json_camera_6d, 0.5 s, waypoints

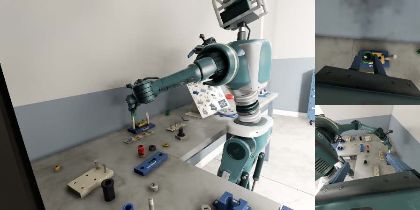R 264 -325 1175, -58 63 -51, -76 -21 61, 110. L -162 22 1150, -30 62 72, 83 -20 52, 31. Base. Camera 461, -8 -97 -24
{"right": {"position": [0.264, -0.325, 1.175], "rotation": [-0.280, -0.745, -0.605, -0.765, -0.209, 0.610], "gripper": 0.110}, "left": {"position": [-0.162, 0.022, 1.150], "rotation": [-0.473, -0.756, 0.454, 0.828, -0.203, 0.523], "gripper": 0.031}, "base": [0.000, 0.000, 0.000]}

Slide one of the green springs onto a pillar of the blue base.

{"right": {"position": [0.264, -0.325, 1.175], "rotation": [-0.280, -0.745, -0.605, -0.765, -0.209, 0.610], "gripper": 0.110}, "left": {"position": [-0.170, 0.029, 1.166], "rotation": [-0.472, -0.756, 0.453, 0.828, -0.204, 0.523], "gripper": 0.000}, "base": [0.000, 0.000, 0.000]}
